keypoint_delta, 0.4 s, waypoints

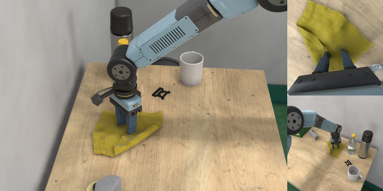R -51 866 950, 1 100 -1, -62 2 78, 40. Camera 879, 0 62 78, 100 0 0

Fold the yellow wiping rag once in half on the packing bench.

R503501496505500495497500505
